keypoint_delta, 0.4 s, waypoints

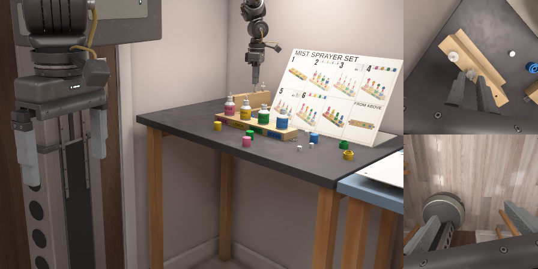R -180 217 572, 0 100 0, -52 0 -86, 110. L 227 324 1830, 0 100 0, -31 0 -95, 20. Base. Camera 447, 0 29 96, 100 -1 0

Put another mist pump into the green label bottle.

R500500500 L500512500506500519494500482 B500500500
